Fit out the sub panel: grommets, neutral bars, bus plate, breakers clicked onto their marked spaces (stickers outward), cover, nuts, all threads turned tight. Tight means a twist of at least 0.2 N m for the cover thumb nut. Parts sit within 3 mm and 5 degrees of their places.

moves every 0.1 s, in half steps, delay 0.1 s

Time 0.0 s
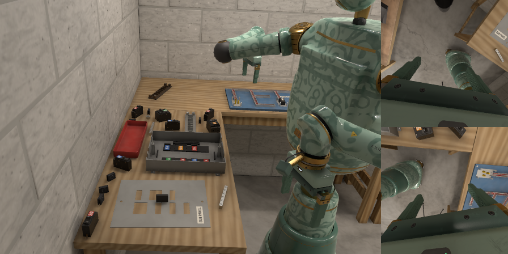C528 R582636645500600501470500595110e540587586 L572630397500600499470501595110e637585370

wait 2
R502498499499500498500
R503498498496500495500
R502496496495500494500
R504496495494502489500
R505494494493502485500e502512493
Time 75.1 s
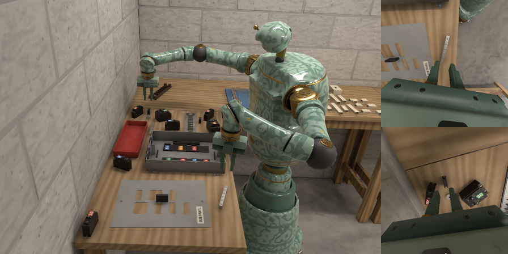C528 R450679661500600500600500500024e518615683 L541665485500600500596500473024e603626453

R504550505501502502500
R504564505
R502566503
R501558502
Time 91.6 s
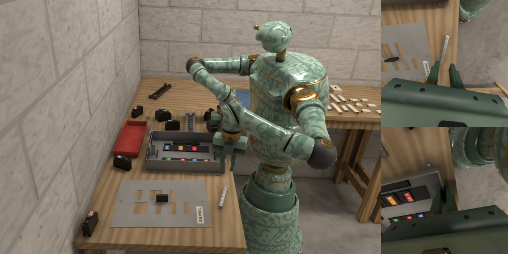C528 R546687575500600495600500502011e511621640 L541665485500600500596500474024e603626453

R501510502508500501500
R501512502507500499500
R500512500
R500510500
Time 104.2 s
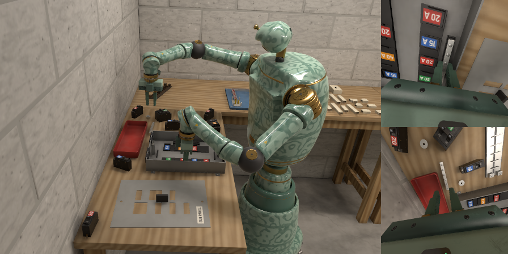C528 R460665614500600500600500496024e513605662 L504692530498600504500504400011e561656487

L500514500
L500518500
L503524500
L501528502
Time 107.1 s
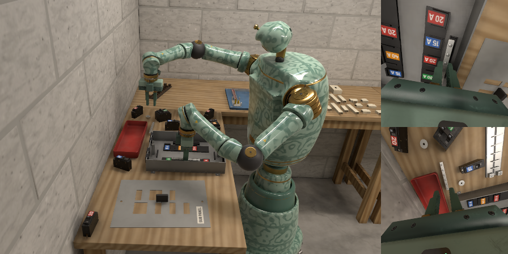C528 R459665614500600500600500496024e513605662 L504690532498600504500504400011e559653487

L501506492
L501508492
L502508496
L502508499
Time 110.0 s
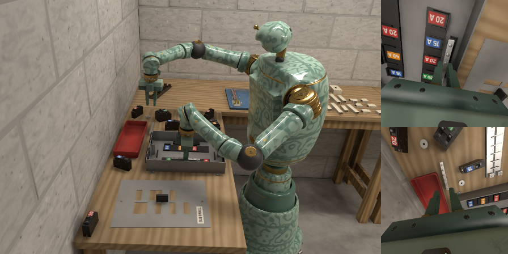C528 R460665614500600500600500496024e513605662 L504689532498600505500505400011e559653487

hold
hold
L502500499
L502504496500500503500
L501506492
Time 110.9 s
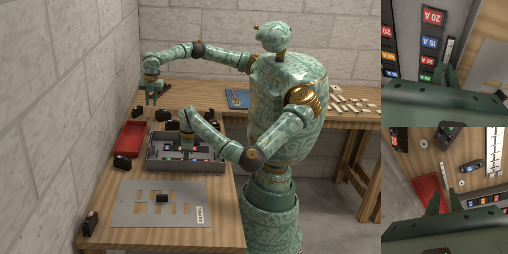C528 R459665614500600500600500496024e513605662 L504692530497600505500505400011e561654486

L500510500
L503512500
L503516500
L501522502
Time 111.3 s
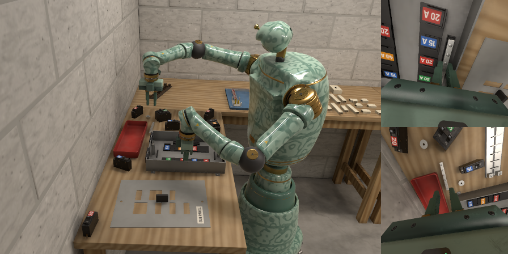C528 R460665614500600500600500496024e513605662 L504692530497600504500504400011e561655486

L501526502
L500500500500500500500
L500500500503500500500
hold
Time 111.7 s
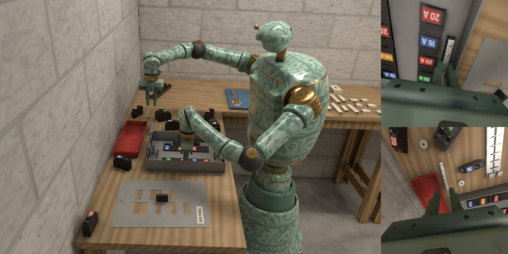C528 R459665614500600500600500496024e513606662 L503692530497600503500503400011e560655487

hold
hold
hold
L503498500
hold
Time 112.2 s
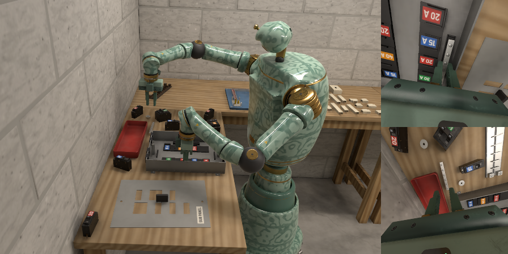C528 R459665614500600500600500496024e513605662 L503692530497600504500504400011e561655486

L503496500
hold
hold
hold
L501486507
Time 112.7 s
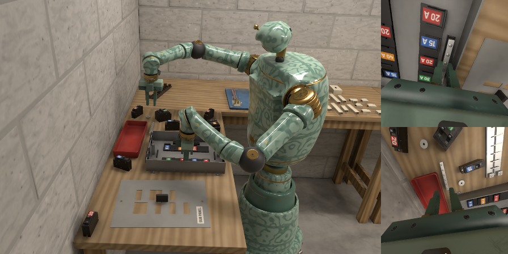C528 R460665614500600500600500496024e513605662 L504692530497600504500504400011e561655486

L500476513
L500484510
hold
L503502500
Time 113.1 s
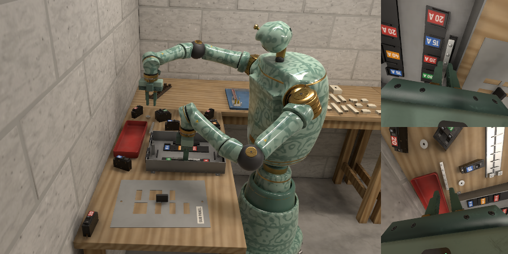C528 R459665614500600500600500496024e513605662 L504689532497600504500504400011e559653486

hold
L500500500
hold
hold
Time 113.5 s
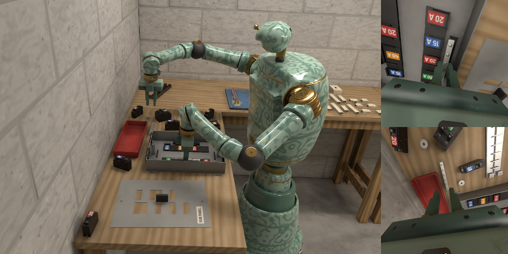C528 R460665614500600500600500496024e513605662 L504690532497600504500504400011e560653486

hold
L502500499
L502506499497500500500
L500510497494500499500
L500510497493500498500
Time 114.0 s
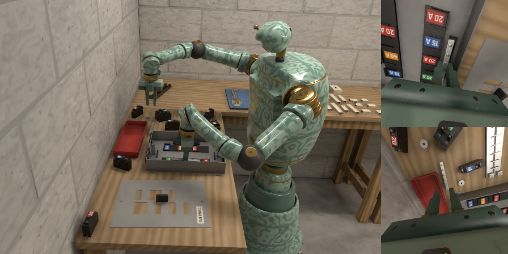C528 R460665614500600500600500496024e513605662 L504691532497600503500503400011e560653486

L502508496494500499500
L502506496
L502504496
L500504497
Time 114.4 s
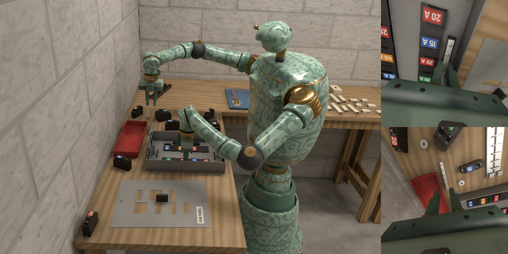C528 R460665614500600500600500496024e513605662 L504693531498600500500500400011e559654487

L500506497
L502506499
L503508500
L501508502
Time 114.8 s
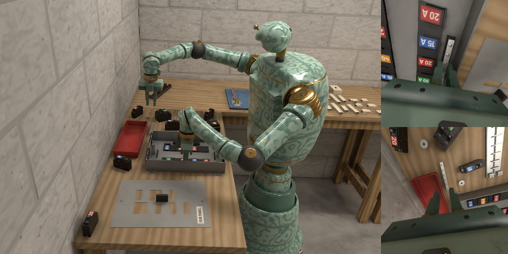C528 R459665614500600500600500496024e513605662 L504694530498600500500500400011e560655487

L500508500
L500512500
L500516500
L500522500
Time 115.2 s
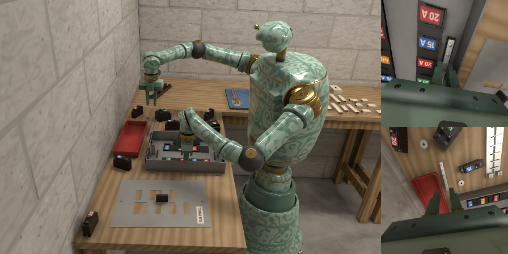C528 R460665614500600500600500496024e513605662 L504695530498600500500500400011e560655487

L500526500
L499500498
hold
hold
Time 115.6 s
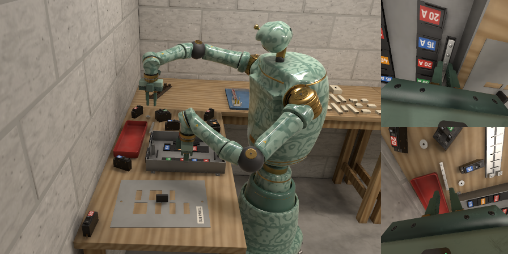C528 R459665614500600500600500496024e513606662 L504695530498600500500500400011e560655487

hold
L497498500
hold
hold
L497496500
L497494500
hold
hold
hold
L500498500500500500500
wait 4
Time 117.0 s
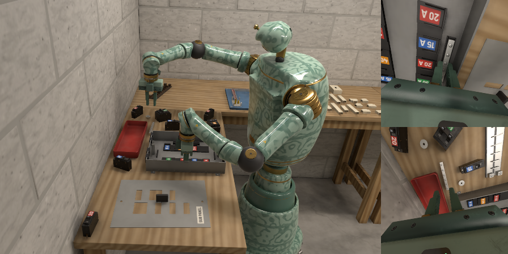C528 R460665614500600500600500496024e513605662 L504695530498600500500500400011e560655487

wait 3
R502524503500500500497 L500496500500500500510
R506550505 L498494501500500500504
R505560504
R503554500 L500488497
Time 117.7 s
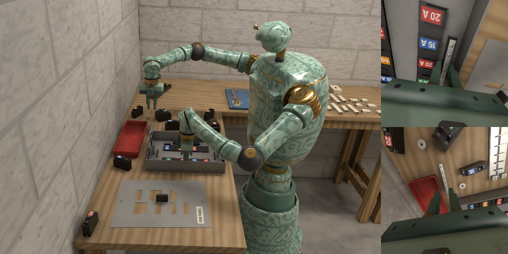C528 R460672615500600500600500496021e513608663 L503695531498600500500500400015e560655487

R502536499 L502472499
R501516502 L502444499
R503504500 L502410496501494502500
L503396490500484500500
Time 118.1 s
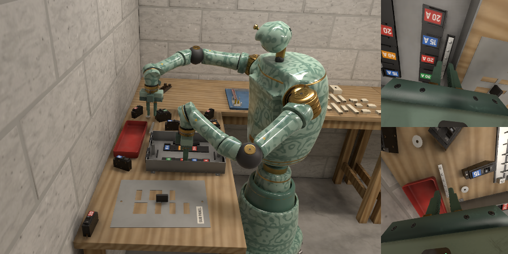C528 R460679614500600500600500496021e512613664 L504687530498600500501500400015e558651486

L499392483500464500500
L499398476499446498500
R503498500 L501426472500432497500
L500458470502426499500
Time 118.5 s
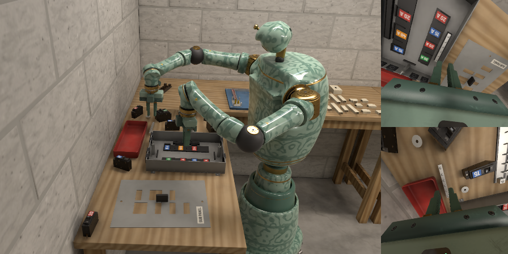C528 R460679614500600500600500496021e512613663 L503664526498600499532500405015e555631481

L498482468500426500500
L497492467500424500500e513480485
L500498467500424500500
L500498467500424500500
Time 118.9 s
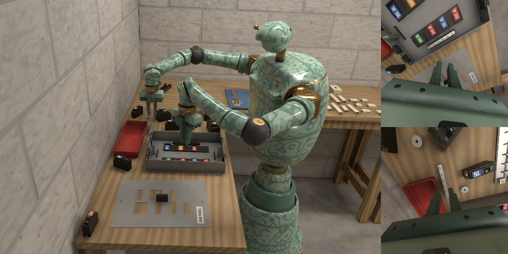C528 R460679614500600500600500496021e512613664 L503661519499600499578500438015e558622477

L498498468500424500500
L498498468502424499500
L498500468502426499500
L500500467500426500500
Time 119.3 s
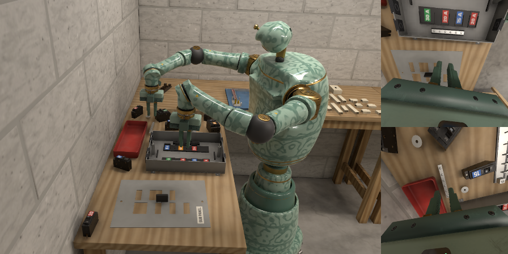C528 R460679614500600500600500496021e512613664 L502661512500600499600500491015e561618474

L500498467498424501500
L498498468501424502500
L498498468501424502500
L498498468500426500500
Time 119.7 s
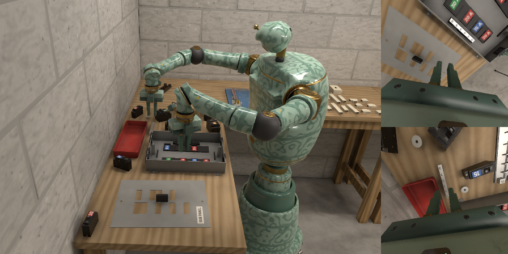C528 R460679614500600500600500496021e512613664 L502661505500600500588500547015e564614471

L498498468500426500500
L500498470500424500500
L500498470500424500500
L498498468500426503500
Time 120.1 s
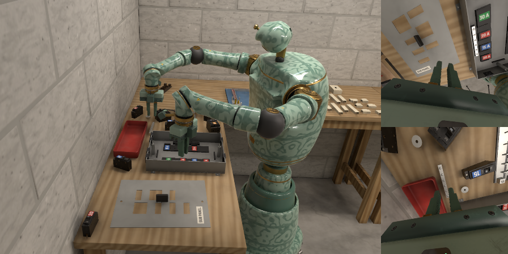C528 R460679614500600500600500496021e512613664 L501661498501600500548500587015e566610470

L498500468500426503500
L500498467500426500500
L500498470500430500500
L498500474500438500500
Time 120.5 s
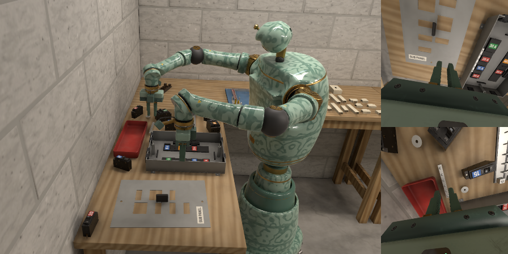C528 R460679614500600500600500496021e512613664 L501661491500600500494500600015e568608469

L499514483500454500500
L500524490498474501500
L501518494498488501500
hold
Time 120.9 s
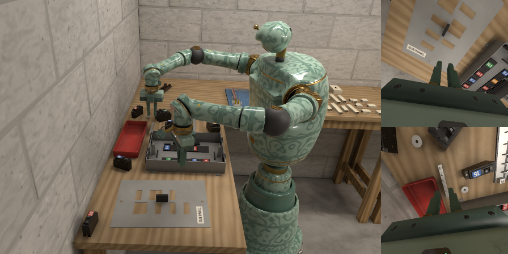C528 R460679614500600500600500496021e512613664 L500664488500600500465500594015e569607468

hold
hold
R500522500
R500546500501498502500
R499564498
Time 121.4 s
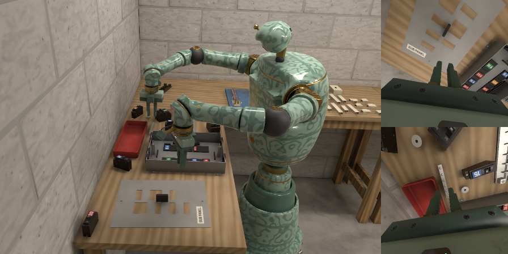C528 R460681614500600500600500496021e512614663 L500665488500600500464500593015e569608468

R499568498
R500558500
R501542502
R503522500
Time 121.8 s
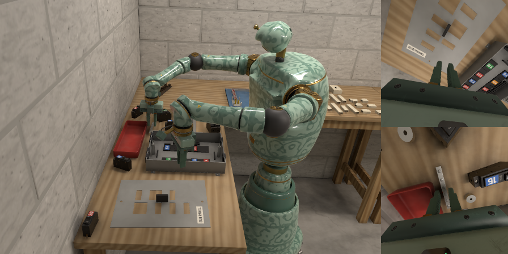C528 R460695614500600501600500497021e512622661 L500665488500600500464500593015e569608468

hold
hold
hold
R500498500501500502479
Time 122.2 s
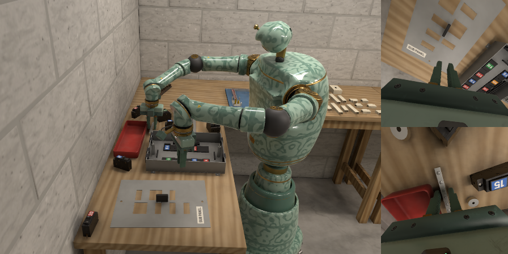C528 R460698614500600501600500497021e512624661 L500665488500600500464500593015e569608468

hold
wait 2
R501496502
R503474500
R504446499
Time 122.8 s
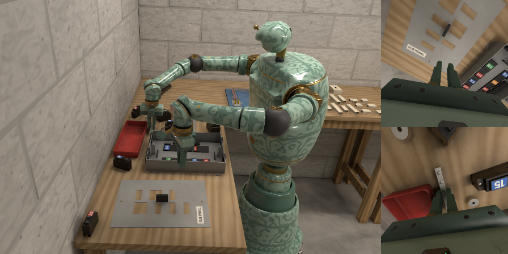C528 R460698614499600501600501497011e512623661 L500665488500600500464500593015e569608468

R509416493499508498500
R522398486499520498500
R542406470500538500500
R561426455500556500500
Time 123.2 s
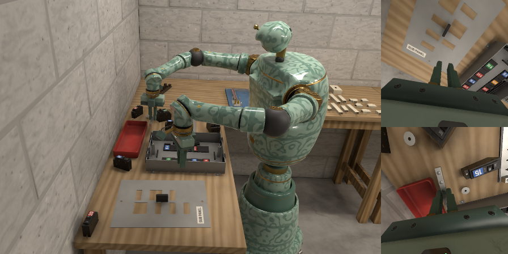C528 R462681612499600501599501490011e512614664 L500665488500600500464500593015e569608468

R572456446499568498500
R577482443499574498500
R582496439499578498500
R585498440499578498500
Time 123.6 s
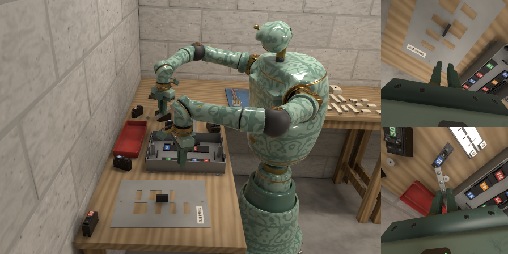C528 R477671601499600501583502445011e513609664 L500665488500600500464500593015e569608468

R583498441499578498500
R582498442500578500500
R574506445500572500500
R564520453499562498500
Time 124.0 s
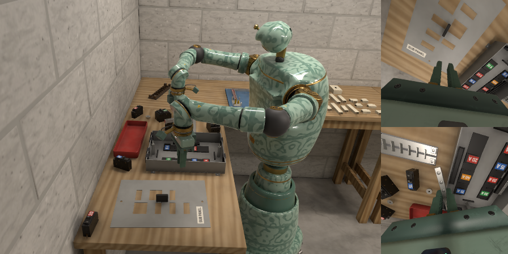C528 R494671588499600502538502408011e512611658 L500665488500600500464500593015e569608468

R547550466499544498500
R528576481500528500500
R514576492500514500500
R504558499
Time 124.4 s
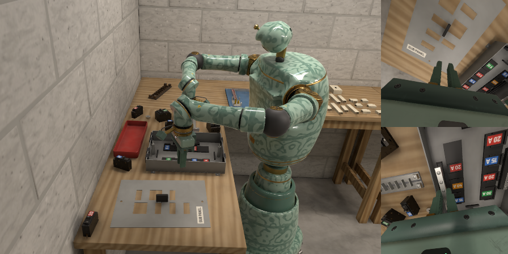C528 R505681580500600502504502400011e511619651 L500665488500600500464500593015e569608468

R501534502
R501516502
hold
hold
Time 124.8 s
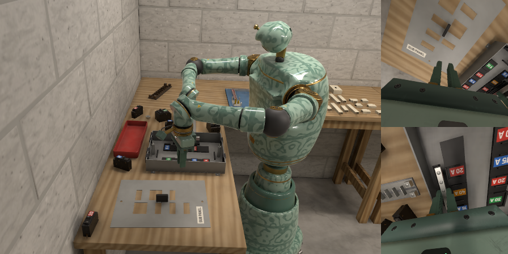C528 R505690580500600502502502400011e511625651 L500665488500600500464500593015e569608468

hold
R501502502
R500506503
R500510503
R500510503497500500500
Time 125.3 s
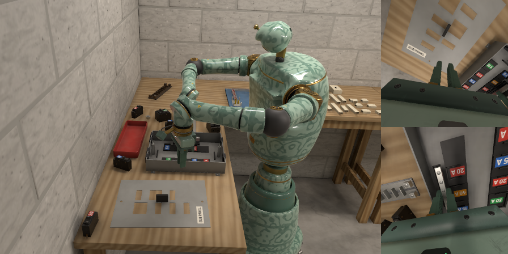C528 R505691580500600502502502400011e511625651 L500665488500600500464500593015e569608468

R500510503
R500510503
R501508504500502500500
R501506504
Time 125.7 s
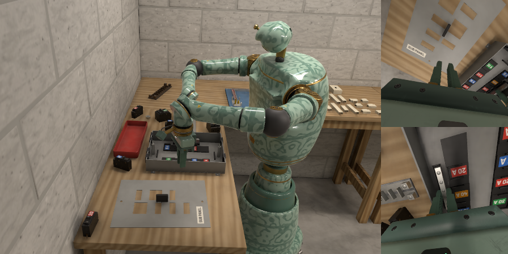C528 R505693581500600500502500400011e511627652 L500665488500600500464500593015e569608468

R501504504e501512504
R501504504
R501504504
R501508502
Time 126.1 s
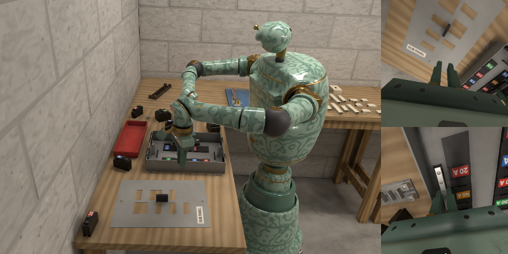C528 R505695582501600500501500400011e511629653 L500665488500600500464500593015e569608468

R501508502
R501512502
R501518502
R501522502
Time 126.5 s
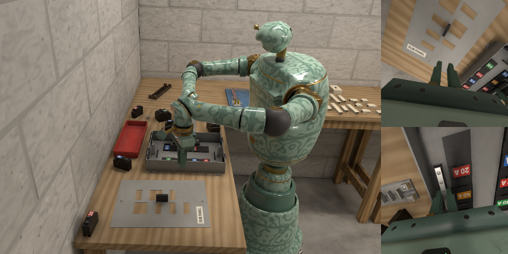C528 R505695582500600500502500400011e511629653 L500665488500600500464500593015e569608468

R501526502
R500498500
hold
hold
